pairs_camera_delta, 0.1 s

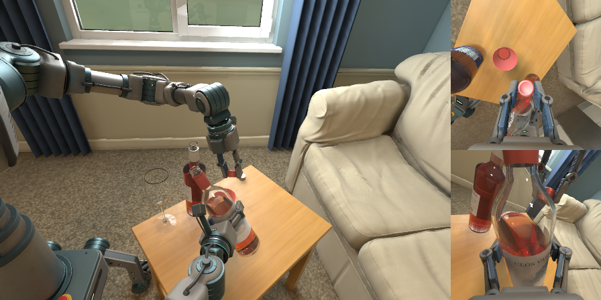R 3 168 636, 17 -35 92, 86 -40 -32, 72. L 20 63 659, 24 85 48, 91 -2 -41, 29. Camera 1174, 4 -80 -59

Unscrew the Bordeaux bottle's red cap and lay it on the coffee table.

R: position x=-7 y=-9 z=-3 rotation rx=+0.2 ry=+8.4 rz=-2.9 grip=-10 | L: position x=+24 y=+14 z=+44 rotation rx=+1.2 ry=+1.2 rz=+1.9 grip=-29
